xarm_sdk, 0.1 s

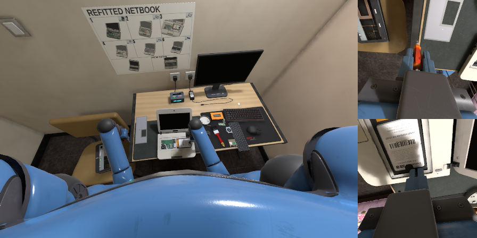R 388 -120 796, 0 0 -100, 100 -1 0, 3. L 396 313 880, 9 0 -100, -2 -100 0, 20. Base. Head -5 60. Camera 96 -5 1614, 49 -4 -87, -8 -100 0
right.set_servo_cartesian([387.8, -119.5, 796.1, -179.7, -0.1, 89.2])
right.set_gripper_position(31)
left.set_servo_cartesian([396.4, 313.1, 879.7, -179.7, -5.1, -1.0])
left.set_gripper_position(178)
base.move(0.0, 0.0, 0.0)
head.move(-4.6, 60.2)

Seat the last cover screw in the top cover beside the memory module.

right.set_servo_cartesian([389.4, -106.6, 801.1, -179.7, -0.1, 89.2])
right.set_gripper_position(55)
left.set_servo_cartesian([396.5, 313.2, 879.9, -179.7, -5.1, -1.0])
left.set_gripper_position(1)
base.move(0.0, 0.1, 0.0)
